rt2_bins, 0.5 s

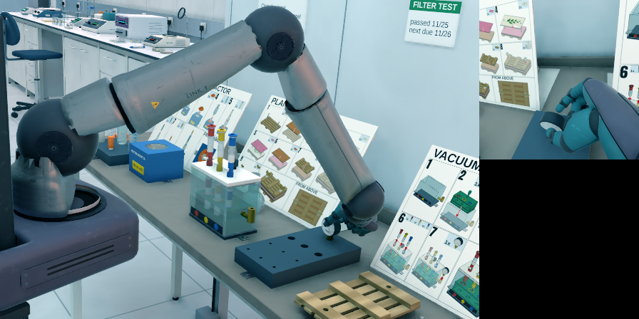R 649 -159 865, 18 71 -68, 97 -25 -1, 17, tips 15 25 124, 15 70 126, 6 43 74, -10 40 66, -21 39 59. Base. Camera -375 -707 1340, 74 61 -29, 65 -76 7

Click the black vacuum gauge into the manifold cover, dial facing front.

0 129 131 123 127 128 129 211 128 128 128 128 128 128 128 128 128 128 128 128 128 128 128 128 128 128
